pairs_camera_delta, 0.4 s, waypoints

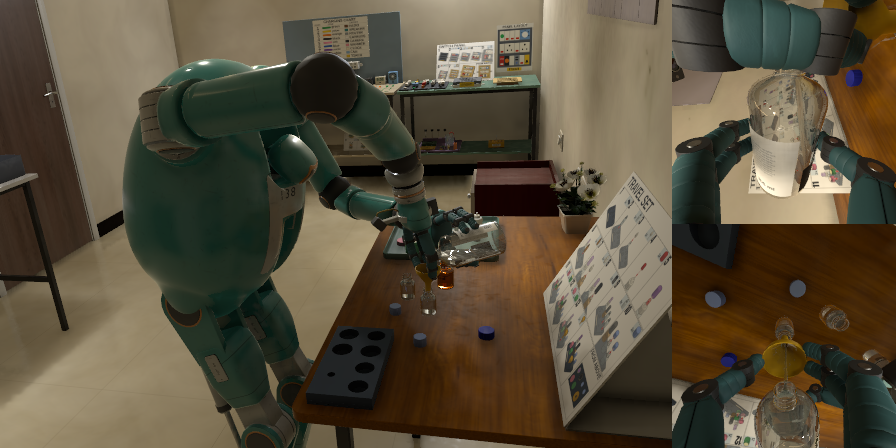R 179 83 1151, 26 89 36, -19 -32 93, 41, tips 0 -30 145, 12 27 146, -12 29 147. L 266 40 1158, 42 26 -87, 20 91 37, 58, tips 0 39 145, 12 -37 147, -12 -37 147. Base. Camera 587, -8 -94 -34

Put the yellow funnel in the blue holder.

R: position x=+0 y=+0 z=+0 grip=-15 thumb thumb_x=+0 thumb_y=+9 thumb_z=-2 index index_x=+0 index_y=-5 index_z=-1 middle middle_x=+0 middle_y=-8 middle_z=-2 | L: position x=+2 y=+5 z=+3 rotation rx=-1.0 ry=-1.3 rz=+4.0 grip=-14 thumb thumb_x=+0 thumb_y=-29 thumb_z=-7 index index_x=+0 index_y=+22 index_z=-4 middle middle_x=+0 middle_y=+24 middle_z=-5 | base forward=+0 left=+0 turn_left=+0.0
